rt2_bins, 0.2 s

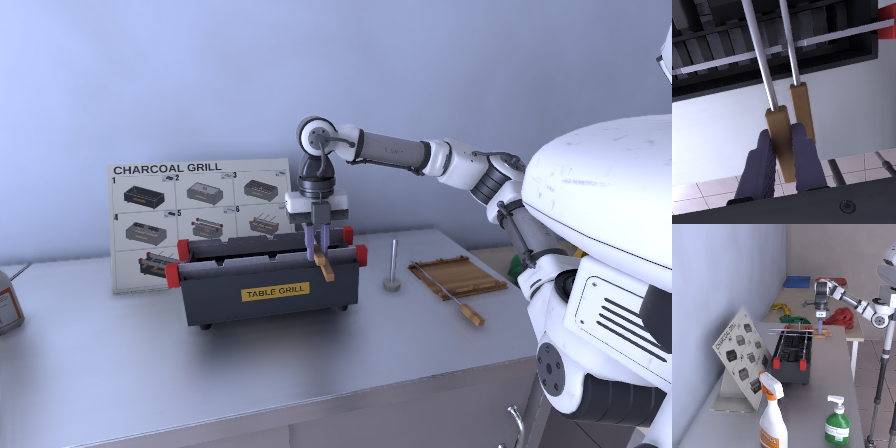R 635 223 185, -1 0 -100, -11 -99 0, 16. Base. Camera 62 412 479, 87 -34 -36, -36 -93 1

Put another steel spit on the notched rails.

0 136 162 126 128 128 126 254 128 128 128
